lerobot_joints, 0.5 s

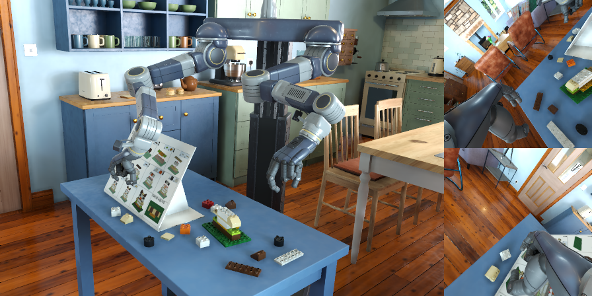R joints 41 70 -106 67 53 -97 142, 495 -357 132, 0 1 -100, -28 -96 0, 27, tips 16 18 106, 16 76 108, 6 44 74, -10 40 66, -22 38 59. L joints -31 75 93 82 -39 -90 -98, 562 198 242, 0 1 -100, -71 71 0, 46, tips 15 -16 124, 24 -77 125, 7 -77 125, -10 -41 66, -21 -39 60. Torso joints 666. Base. Camera 1590 371 641, -91 -31 -28, -34 94 3
{"right_j1.pos": 40.6, "right_j2.pos": 70.1, "right_j3.pos": -106.3, "right_j4.pos": 67.3, "right_j5.pos": 53.3, "right_j6.pos": -96.6, "right_j7.pos": 141.7, "right_grip.pos": 28, "right_thumb_x.pos": 16.4, "right_thumb_y.pos": 18.2, "right_thumb_z.pos": 106.3, "right_index_x.pos": 16.2, "right_index_y.pos": 75.8, "right_index_z.pos": 107.6, "right_middle_x.pos": 6.4, "right_middle_y.pos": 43.7, "right_middle_z.pos": 74.2, "right_ring_x.pos": -10.2, "right_ring_y.pos": 40.0, "right_ring_z.pos": 65.9, "right_little_x.pos": -21.5, "right_little_y.pos": 38.5, "right_little_z.pos": 59.1, "left_j1.pos": -31.3, "left_j2.pos": 75.3, "left_j3.pos": 92.9, "left_j4.pos": 82.0, "left_j5.pos": -39.1, "left_j6.pos": -89.9, "left_j7.pos": -98.4, "left_grip.pos": 48, "left_thumb_x.pos": 15.3, "left_thumb_y.pos": -16.4, "left_thumb_z.pos": 124.2, "left_index_x.pos": 23.7, "left_index_y.pos": -77.0, "left_index_z.pos": 125.1, "left_middle_x.pos": 6.7, "left_middle_y.pos": -77.2, "left_middle_z.pos": 124.8, "left_ring_x.pos": -10.1, "left_ring_y.pos": -40.5, "left_ring_z.pos": 65.7, "left_little_x.pos": -21.1, "left_little_y.pos": -39.2, "left_little_z.pos": 59.7, "t1.pos": 666.3, "forward.pos": 0.0, "left.pos": 0.0, "turn_left.pos": 0.0}

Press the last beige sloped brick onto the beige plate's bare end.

{"right_j1.pos": 30.0, "right_j2.pos": 60.0, "right_j3.pos": -103.3, "right_j4.pos": 47.0, "right_j5.pos": 51.0, "right_j6.pos": -90.3, "right_j7.pos": 144.7, "right_grip.pos": 27, "right_thumb_x.pos": 16.4, "right_thumb_y.pos": 18.2, "right_thumb_z.pos": 106.3, "right_index_x.pos": 15.9, "right_index_y.pos": 75.8, "right_index_z.pos": 107.5, "right_middle_x.pos": 5.7, "right_middle_y.pos": 43.3, "right_middle_z.pos": 74.1, "right_ring_x.pos": -10.3, "right_ring_y.pos": 39.9, "right_ring_z.pos": 65.9, "right_little_x.pos": -21.2, "right_little_y.pos": 38.5, "right_little_z.pos": 59.1, "left_j1.pos": -31.3, "left_j2.pos": 75.3, "left_j3.pos": 92.8, "left_j4.pos": 82.1, "left_j5.pos": -39.2, "left_j6.pos": -90.0, "left_j7.pos": -98.4, "left_grip.pos": 47, "left_thumb_x.pos": 15.3, "left_thumb_y.pos": -16.2, "left_thumb_z.pos": 124.2, "left_index_x.pos": 23.7, "left_index_y.pos": -77.9, "left_index_z.pos": 125.0, "left_middle_x.pos": 6.7, "left_middle_y.pos": -77.2, "left_middle_z.pos": 124.8, "left_ring_x.pos": -10.2, "left_ring_y.pos": -40.5, "left_ring_z.pos": 65.2, "left_little_x.pos": -21.6, "left_little_y.pos": -39.3, "left_little_z.pos": 59.0, "t1.pos": 665.4, "forward.pos": -0.1, "left.pos": 0.3, "turn_left.pos": 0.0}
